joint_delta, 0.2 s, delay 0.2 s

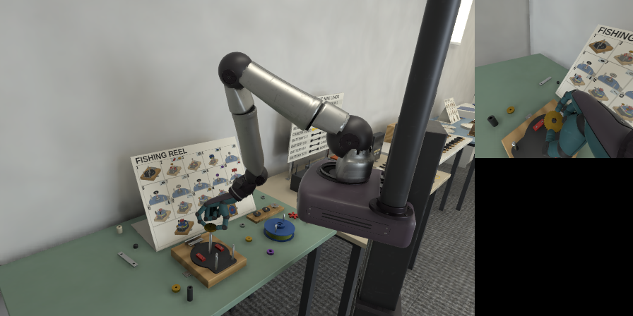R joints -7 66 -17 123 -41 -60 48, 435 57 135, -3 44 -90, 100 6 0, 23, tips 17 21 107, 17 72 107, 7 45 63, -10 43 56, -22 42 51. Torso joints 940. Base. Camera 17 857 732, 36 -86 -35, -91 -41 6

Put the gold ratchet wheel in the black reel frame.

R502523505487511493491485t500505498i501495498m500500500r500500500l500500500
